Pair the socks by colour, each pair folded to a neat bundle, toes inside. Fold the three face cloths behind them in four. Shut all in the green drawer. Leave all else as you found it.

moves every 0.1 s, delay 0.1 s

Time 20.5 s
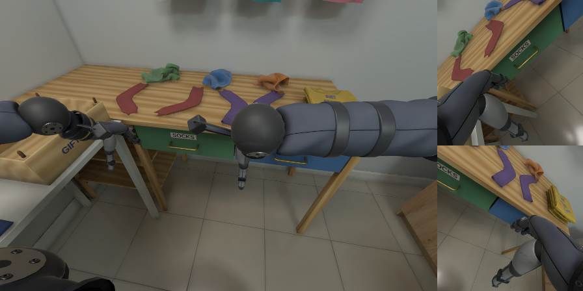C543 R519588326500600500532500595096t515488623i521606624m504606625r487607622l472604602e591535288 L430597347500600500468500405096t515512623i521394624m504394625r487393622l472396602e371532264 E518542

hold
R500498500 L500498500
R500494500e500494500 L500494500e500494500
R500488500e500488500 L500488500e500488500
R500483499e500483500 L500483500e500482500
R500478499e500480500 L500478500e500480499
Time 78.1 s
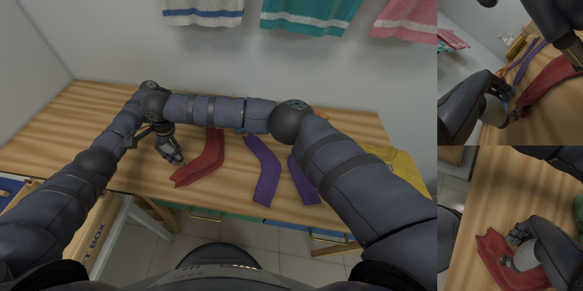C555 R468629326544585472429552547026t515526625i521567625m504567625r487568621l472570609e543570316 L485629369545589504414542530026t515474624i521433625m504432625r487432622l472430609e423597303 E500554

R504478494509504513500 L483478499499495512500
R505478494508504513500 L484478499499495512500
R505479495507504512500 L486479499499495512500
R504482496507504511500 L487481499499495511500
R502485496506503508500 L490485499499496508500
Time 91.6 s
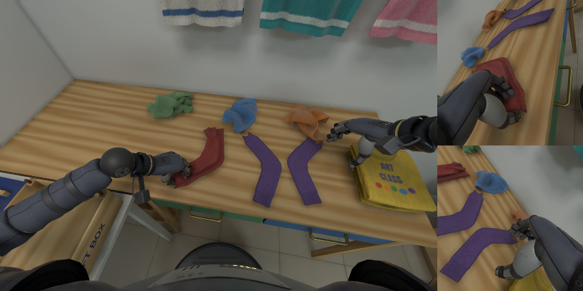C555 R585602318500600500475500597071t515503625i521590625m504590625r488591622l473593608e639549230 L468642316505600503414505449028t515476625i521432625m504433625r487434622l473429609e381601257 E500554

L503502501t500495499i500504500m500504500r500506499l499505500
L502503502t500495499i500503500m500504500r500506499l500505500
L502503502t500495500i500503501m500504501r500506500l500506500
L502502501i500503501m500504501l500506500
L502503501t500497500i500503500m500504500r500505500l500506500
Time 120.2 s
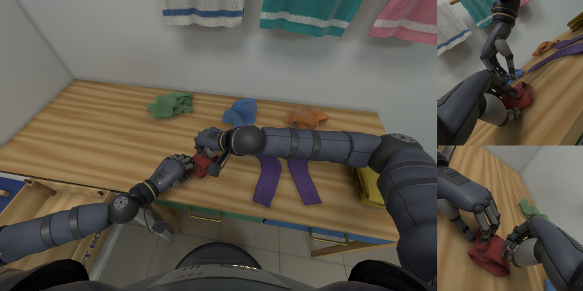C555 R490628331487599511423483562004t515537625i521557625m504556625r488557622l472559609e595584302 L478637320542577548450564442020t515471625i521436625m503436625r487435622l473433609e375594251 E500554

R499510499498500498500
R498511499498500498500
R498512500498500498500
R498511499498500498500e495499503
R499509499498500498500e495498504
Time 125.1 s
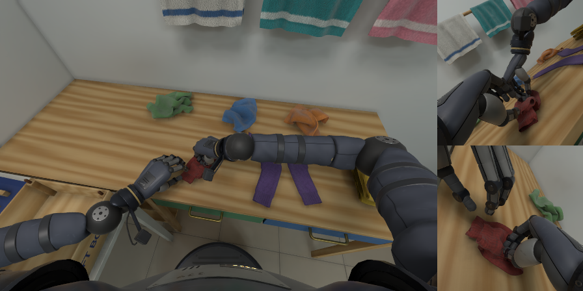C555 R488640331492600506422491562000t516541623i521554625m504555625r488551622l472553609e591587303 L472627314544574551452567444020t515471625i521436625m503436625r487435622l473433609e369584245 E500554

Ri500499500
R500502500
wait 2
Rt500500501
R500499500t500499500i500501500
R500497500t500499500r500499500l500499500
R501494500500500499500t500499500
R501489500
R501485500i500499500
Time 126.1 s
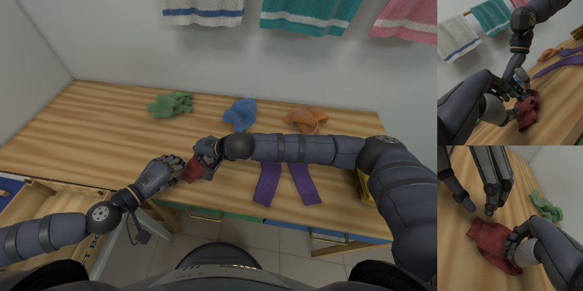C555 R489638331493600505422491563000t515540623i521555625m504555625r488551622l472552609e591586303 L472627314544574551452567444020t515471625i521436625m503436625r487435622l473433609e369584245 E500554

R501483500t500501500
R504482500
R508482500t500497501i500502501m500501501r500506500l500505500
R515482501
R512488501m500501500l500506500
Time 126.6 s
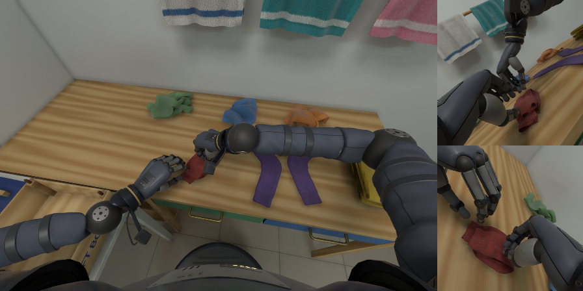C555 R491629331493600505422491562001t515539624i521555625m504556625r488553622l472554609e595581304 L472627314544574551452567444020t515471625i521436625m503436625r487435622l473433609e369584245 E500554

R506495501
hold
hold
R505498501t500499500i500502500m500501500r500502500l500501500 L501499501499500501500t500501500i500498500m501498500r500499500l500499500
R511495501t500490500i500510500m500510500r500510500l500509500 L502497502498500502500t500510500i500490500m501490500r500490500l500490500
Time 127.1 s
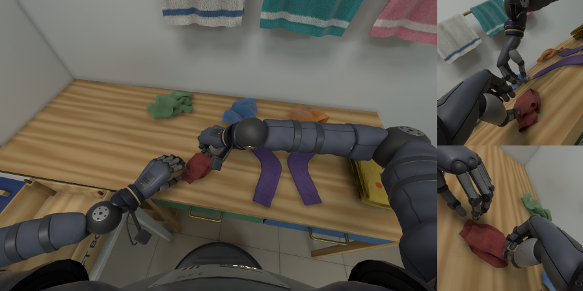C555 R494626331493600505422491562004t515537624i521556626m504556625r488556622l472559609e597579303 L472627314544574551452567443020t515471625i521436625m503436625r487435622l473433609e369584245 E500554

R519492503500499500500t500482500i500516500m500518500r500517500l501513500 L503494505496499503500t500518500i500482500m500487500r500483500l500486500
R526490504i500515500l500512500 L504494506494499505500t500524500i500476501m500482501r500477500l499480500
R532488506499498499500r500509500l500510500 L505493507492499507500t500526500i500475500m500478501r501480501l500479497
R537487506 L506492508491499508500t500524498i500479499m500474500r500480500l501482494
R540487507499498499500 L506492508491499508500t500516498m500479499r500486499l501487494
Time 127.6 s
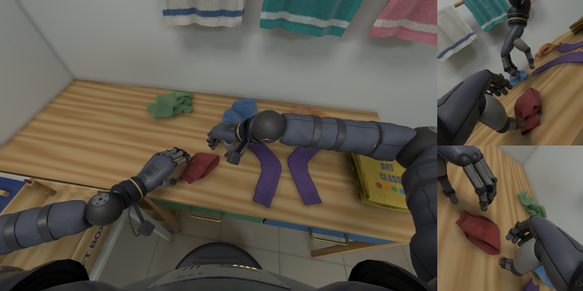C555 R507621333494600505421492561039t515520624i521574626m504574625r488574622l472575609e609573297 L474624317536582543448557436079t515501625i521405626m504410627r488408623l472407608e370582255 E500554

R542488506499498499500 L507493508490499508500r500490499l499491495
R540490506499498499500 L507495507490499508500i500497499r500494499l499495497
R539493506499498499500e523483478 L506496507491499507500
R539496506499498499500 L506498507492499506500
R540498506499498499500 L506500508492499506500i500499500r500499500
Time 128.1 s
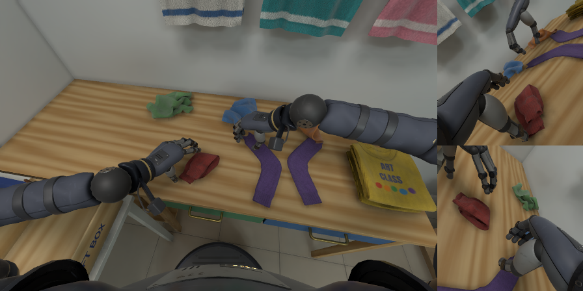C555 R528616336496600504419494558040t515519624i521574626m504575625r488575622l472577609e623564284 L477622320523593529442537427096t515512623i521395624m504394625r487394621l473399604e374581268 E500554

R543498507499498499500 L507500508491499507500
R546498507499498498500 L508500509491499507500
R547499507499498498500 L508501509491499507500
R547499507499497499500 L508502508491498507500
R546499507499497499500 L508501507492498506500
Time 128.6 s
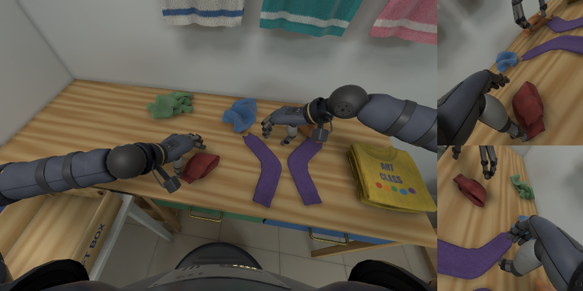C555 R552615340498600502417497555040t515519624i521574626m504575625r488575622l472577609e632561271 L480623324511598514440518422096t515512623i521394624m504394625r487393621l473399604e382581282 E500554

R543499506499498498500 L507501507492499506500
R537500505499498498500 L506501507493499505500
R531500504499498499500 L505501506495499504500
R522500503 L504501504496499503500
R514499502500499499500 L502501502
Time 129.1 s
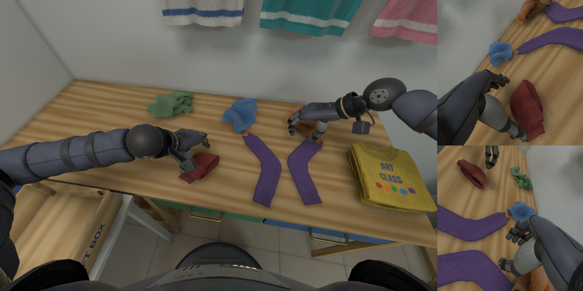C555 R572615342499600500414499552040t515519624i521574626m504575625r488575622l472577609e634559264 L483624327501600502441502419096t515512623i521394624m504394625r487393621l473399604e389581291 E500554

R507499501 L501500501499500501500
hold
R500500500
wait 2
Lt500503499i500496498m500498499
Lt499511495i500489494m500492495r500495498l499495497
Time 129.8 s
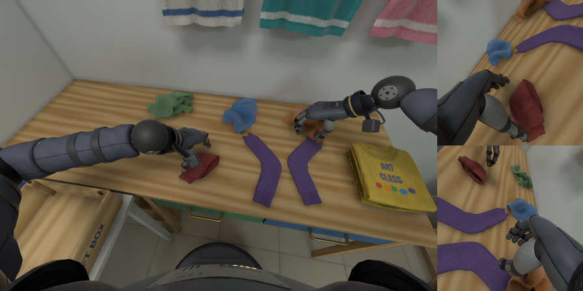C555 R575615343500600500414500551040t515519624i521574626m504575625r488575622l472577609e635559264 L484624328500600500442500419096t515513623i521394624m504394625r487393621l473399604e390580292 E500554

Lt499517490i500483490m500486491r500489494l499490494
Lt503518487i500482487m500485489r500481487l498482486
Lt502513489i500489490m500485488l498482484
Li500493492r500492493
Lt497503497i500496496m500494495r500494494
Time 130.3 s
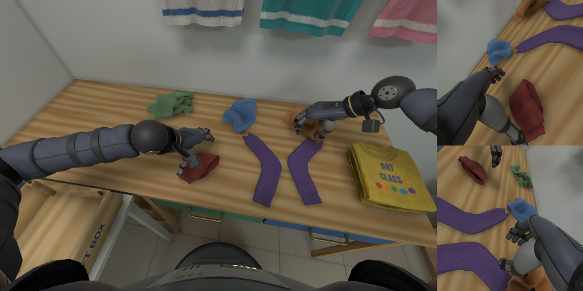C555 R575615343500600500414500551040t515519624i521574626m504575625r488575622l472577609e635559264 L484624328500600500442500419096t516535609i521373610m504374611r487374609l471382591e390581292 E500554

hold
Lt500500499l499497496
L499505500500499500500t501500499
L498511500500497500500
L498518500500496500500l499497496
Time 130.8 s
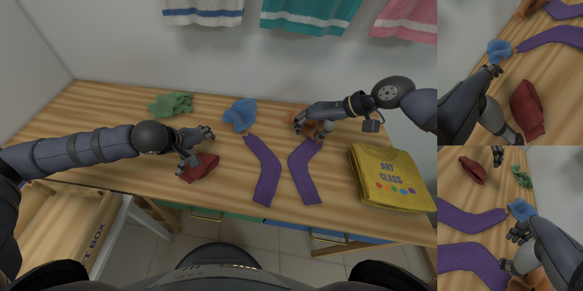C555 R575615343500600500414500551040t515519624i521574626m504575625r488575622l472577609e635559264 L483625328500600500442500418096t515536606i521370607m504370608r487369604l471380589e390582291 E500554

L498522499500495500500e501509496
L498523499500495500500
L498521500500496500500l499497496
L499517500
L500514499l499497496
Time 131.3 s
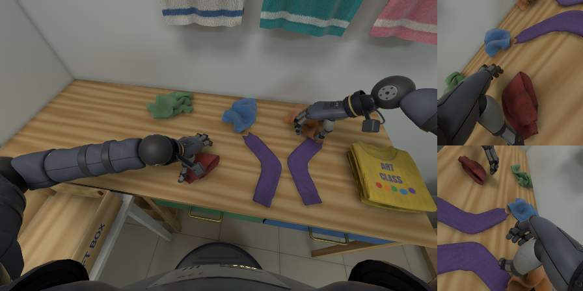C555 R575615343500600500414500551040t515519624i521574626m504575625r488575622l472577609e635559264 L482636328500600500449500414096t515536606i521370607m504370608r487369604l471379588e390587289 E500554

L500512500l499497496
L500511500
L500510500l499497496
L499509500l499497496
L499508500
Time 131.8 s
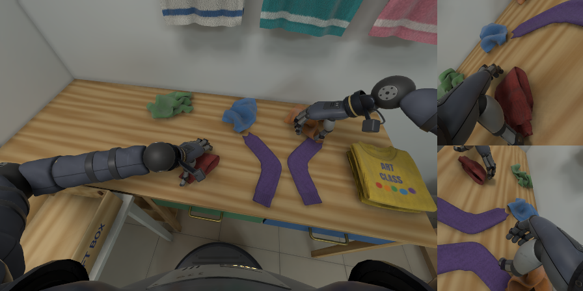C555 R575615343500600500414500551040t515519624i521574626m504575625r488575622l472577609e635559264 L482642327500600500449500414096t515536606i521370607m504370608r487369604l470378587e391589287 E500554

L500507500
L500505500
L500503500
hold
hold
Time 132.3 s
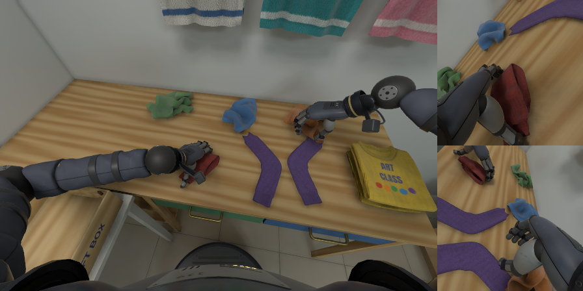C555 R575615343500600500414500551040t515519624i521574626m504575625r488575622l472577609e635559264 L482645328500600500449500414096t515536606i521370607m504370608r487369604l470377586e391590287 E500554

hold
L500498499t500493506i500508507m500508507r500508507l502508509
L500496499t500488510i500512510m500512510r500512510l502512511
L500495500i500512510m500512510r500511509l501512510
L500495500t500492506i500513509m500512509r500512508l500511508
L500496500t500495503i500513508m500512507r500512507l500512507
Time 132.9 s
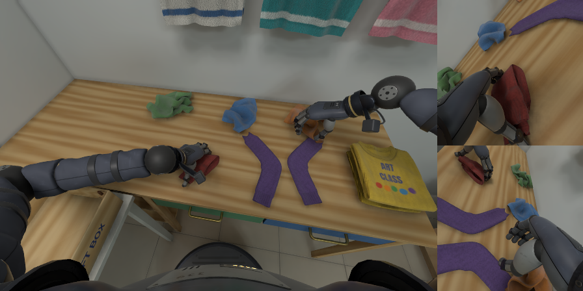C555 R575615343500600500414500551040t515519624i521574626m504575625r488575622l472577609e635559264 L482643327500600500449500414096t515525615i521382617m504382619r487381614l473393600e391590287 E500554

L500497500t500496503i500514507m500513506r500511506l500510505
L499497500t500496502i500515504m500514503r500511504l500504502
L499498500t500495503i500513502m500513502r500510502l499500500
L500498500t500491504i500505500m500511500r500506500
Lt500488504i500503499m500505500r500504500
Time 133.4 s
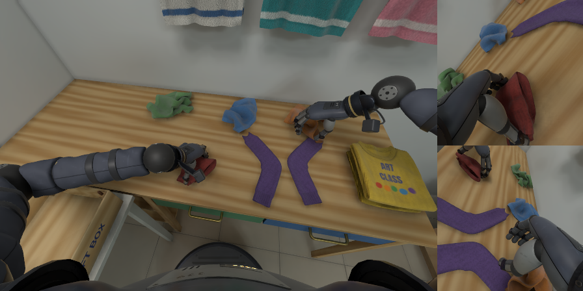C555 R575615343500600500414500551040t515519624i521574626m504575625r488575622l472577609e635559264 L482642328500600500449500414096t515517620i521404626m504400625r487400622l473406607e391589287 E500554

L500498500t500488503i500501500m500504500r500504500
Lt500491501r500504500
Lt500493501i500504500r500506500l500501500
Lt500485502i500510501m500504500r500508500l500504502
Lt500479501i500513500m500507500r500508500l500504501
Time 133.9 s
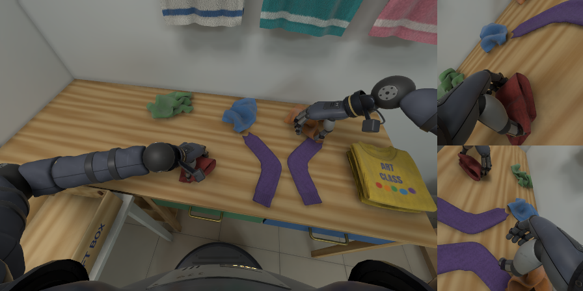C555 R575615343500600500414500551040t515519624i521574626m504575625r488575622l472577609e635559264 L482641327500600500449500414080t515502624i521408625m504406625r488407622l473408608e391589288 E500554

Lt500487501i500508500m500505500l500503501
Lt500496500m500504500r500505500l500504500
Lt500501499i500503500m500505500r500507500l500507500
Lt500503499i500502500m500504500
Lm500503500r500505500l500504500
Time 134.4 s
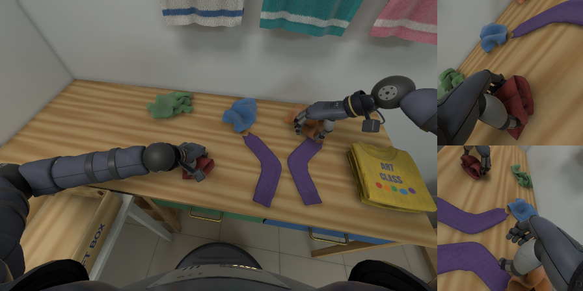C555 R575615343500600500414500551040t515519624i521574626m504575625r488575622l472577609e635559264 L482641327500600500449500414056t515488625i521419626m504414625r488418622l473417609e391589288 E500554

Lt500500499i500503500m500503500r500506500l500504500
Lt500500499i500502500
Li500502500m500502500l500503500
Lt500499500i500502500m500503500r500503500l500503500
hold
Ll500502500
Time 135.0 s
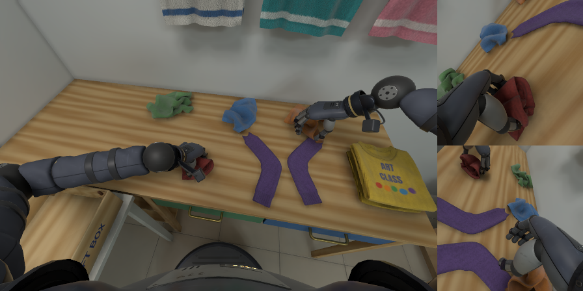C555 R575615343500600500414500551040t515519624i521574626m504575625r488575622l472577609e635559264 L482641327500600500449500414053t515489624i521422626m504420625r488426622l473424609e391589288 E500554

Li500502500m500502500r500502500l500502500
hold
hold
Lt500498500i500502500m500501500r500501500l500501500
L500499500r500501500
L500498500l500501500
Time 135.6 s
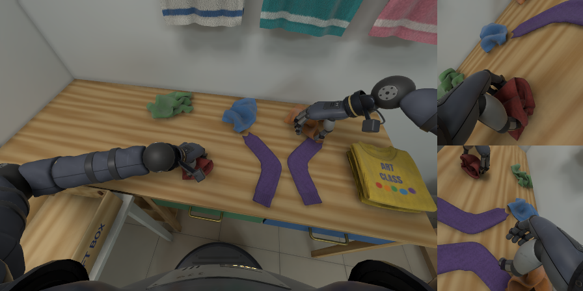C555 R575615343500600500414500551040t515519624i521574626m504575625r488575622l472577609e635559264 L482641327500600500449500414050t515488624i521424626m504422625r488428622l473426609e391589288 E500554

L499496500m500501500r500501500l500501500
L499494500i500501500r500501500
L498492500t500499500m500501500r500501500l500501500
L498491500i500501500m500501500r500501500l500501500
L496490500t499498500r500501500
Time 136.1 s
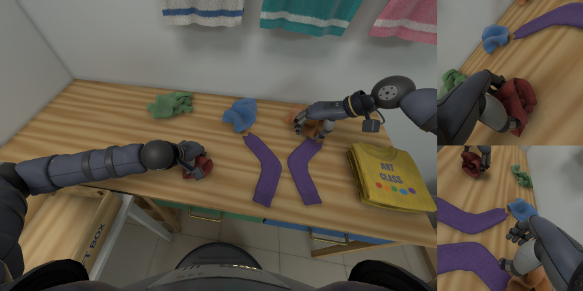C555 R575615343500600500414500551040t515519624i521574626m504575625r488575622l472577609e635559264 L482638328500600500449500414048t516487624i521425626m504423625r488429622l473427609e390587288 E500554

L492489500i500501500m500501500r500501500l500501500e492489499
L489490500r500501500l500501500
L488491500t500499500i500501500m500501500r500501500
L492494500i500501500r500501500l500501500
L496497500t500499500m500501500l500501500
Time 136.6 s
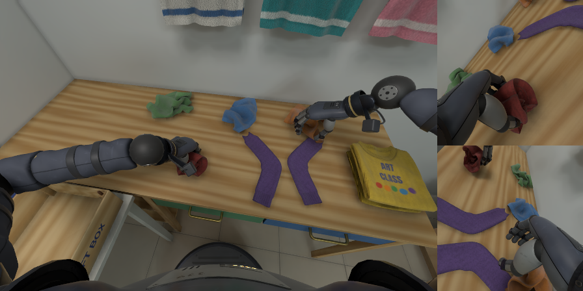C555 R575615343500600500414500551040t515519624i521574626m504575625r488575622l472577609e635559264 L477633328500600500449500414045t515485624i521427626m504424625r488431622l473428609e386583286 E500554

Li500501500r500501500
Lt500499500m500501500l500501500
Li500501500r500501500
Lt500498500m500501500l500501500
Li500501500r500501500l500501500
L497500501m500501500
L491500501i500501500r500501500l500501500
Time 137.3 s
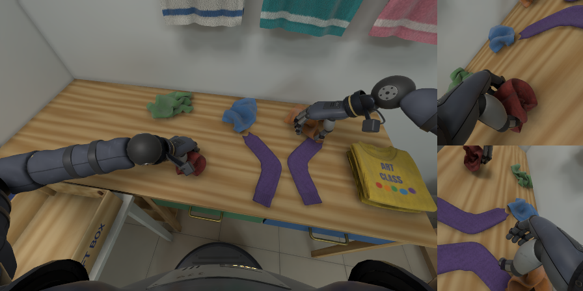C555 R575615343500600500414500551040t515519624i521574626m504575625r488575622l472577609e635559264 L477633328500600500449500414042t515483624i521428626m504426625r488432622l472430609e385582286 E500554

L482499502t500499500i500501500m500501500l500501500
L473499503r500501500
L464499504i500501500l500501500
L457500504t500499500m500501500r500501500
L454499505i500501500l500501500
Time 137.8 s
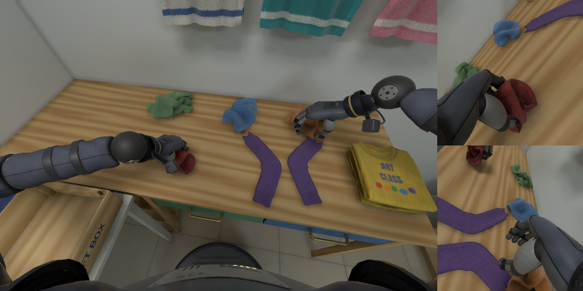C555 R575615343500600500414500551040t515519624i521574626m504575625r488575622l472577609e635559264 L463632329500600500449500414040t515483624i521429626m504427625r488433622l472431609e375575275 E500554

L453499505
L455499505t500498500i500501500m500501500r500501500l500501500
L458500505
L463500504i500501500
L468502504m500501500r500501500l500501500
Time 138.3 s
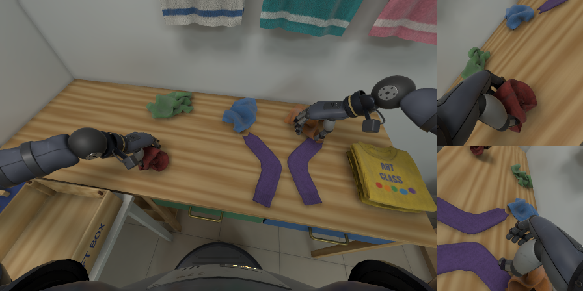C555 R575615343500600500414500551040t515519624i521574626m504575625r488575622l472577609e635559264 L440632332500600500449500414037t515481624i521430626m504428625r488435622l472432609e366565260 E500554

L471505503t500499500i500501500
L472507502
L474508502i500501500m500501500r500501500l500501500
L478508503t500498500
L482509502i500501500
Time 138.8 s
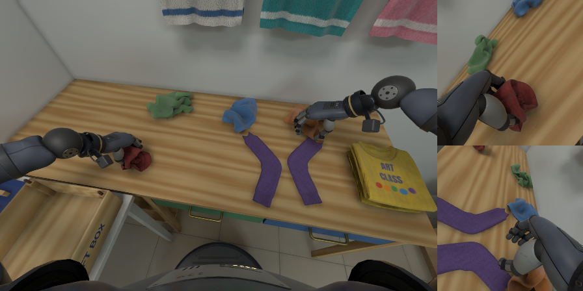C555 R575615343500600500414500551040t515519624i521574626m504575625r488575622l472577609e635559264 L425635334500600500449500414036t515481624i521431626m504429625r488436622l472434609e364562254 E500554

L484509502i500501500m500501500r500501500l500501500
L486508501i500502500
L488507501r500501500
L490507501t500498500m500501500r500501500l500501500
L493506501
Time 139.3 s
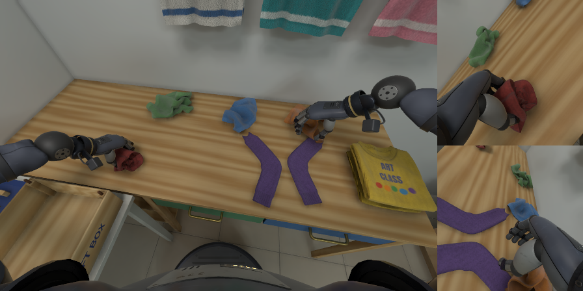C555 R575615343500600500414500551040t515519624i521574626m504575625r488575622l472577609e635559264 L417640335500600500449500414033t516479624i521433626m504430625r488437622l472435609e364561252 E500554

L496504500m500501500r500501500
Li500501500m500501500r500501500l501501500
Lt499499500
Lm500501500r500501500l500501500
Lt499498500i500502500l500501500
Lm500501500r500501500
Lm500501500r500501500l500501500
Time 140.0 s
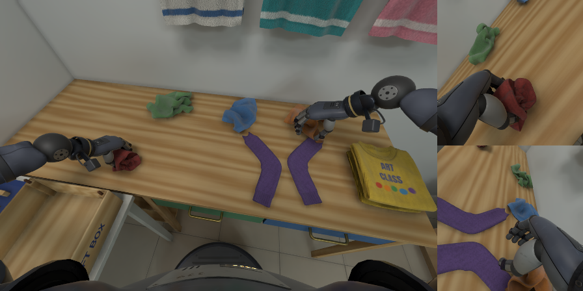C555 R575615343500600500414500551040t515519624i521574626m504575625r488575622l472577609e635559264 L415641335500600500449500414028t515477625i521435626m504433625r488439622l472437609e364561252 E500554

Lm500502500r500502500l500501500
Lt500504501i501496500m499496501r499496501l499496501
Lt499522500i501475499m499481501r499475502l496475499
L500501499t498541494i500454493m500454494r500454497l496455489
Lt499543489i500455490m500455491r501449489l500459486
Lt501529489r501465489l502472485
Lt501513493i500486494m500486494l503487491
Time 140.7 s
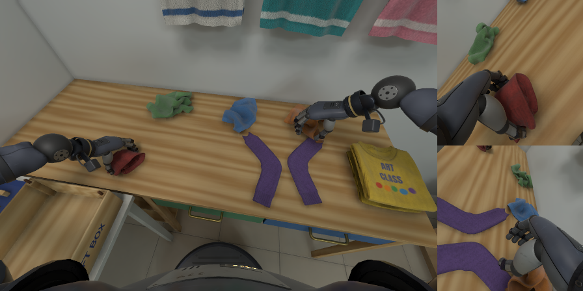C555 R575615343500600500414500551040t515519624i521574626m504575625r488575622l472577609e635559264 L416641334500600500449500414096t514520618i521387619m504387620r488388617l469391599e364561252 E500554

Lr500494497l502493494
Ll501497497
hold
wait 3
L500499500
L500498500
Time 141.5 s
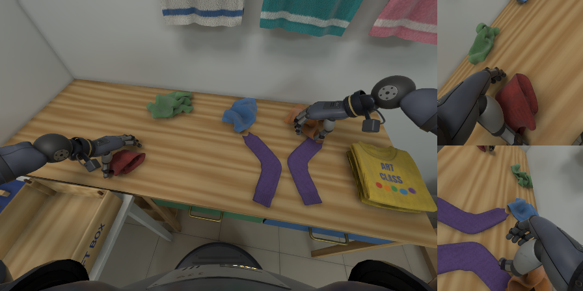C555 R575615343500600500414500551040t515519624i521574626m504575625r488575622l472577609e635559264 L416641335500600500449500414096t515527614i521379615m504378616r488378612l471381591e364561252 E500554

L500497500
L500496500
L500493500
L500490500
L500487500
